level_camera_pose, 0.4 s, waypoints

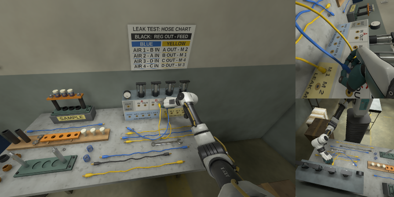R 147 525 648, -3 78 63, -100 -5 1, 3, tips 19 33 106, 19 57 108, 7 45 63, -10 43 56, -22 42 50. Base. Head -22 33. Camera 1498, 0 56 83, 100 0 0
R537631412497578563400495501003t500500500i500500500m500500500r500500500l500500500 B500500500 E500500

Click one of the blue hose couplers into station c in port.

R537629413494577563400495497000t501519489i503482489r499500500
